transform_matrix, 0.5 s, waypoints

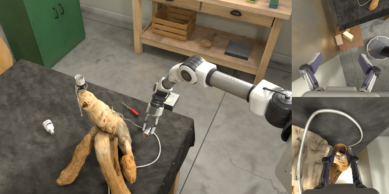R 407 -669 89, 46 43 -78, -71 70 -3, 32. L 585 236 696, 39 -19 -90, -85 -45 -27, 96. Camera 710 244 1282, -21 -68 -70, -95 31 -1
right matrix: -0.535 -0.710 0.458 0.407 -0.565 0.703 0.432 -0.669 -0.629 -0.027 -0.777 0.089; gripper: 0.032
left matrix: 0.358 -0.850 0.387 0.585 -0.870 -0.454 -0.194 0.236 0.340 -0.267 -0.901 0.696; gripper: 0.096

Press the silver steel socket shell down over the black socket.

right matrix: -0.235 -0.907 0.349 0.409 -0.702 0.407 0.584 -0.666 -0.672 -0.108 -0.733 0.141; gripper: 0.000
left matrix: 0.357 -0.850 0.388 0.585 -0.869 -0.454 -0.195 0.236 0.342 -0.268 -0.901 0.696
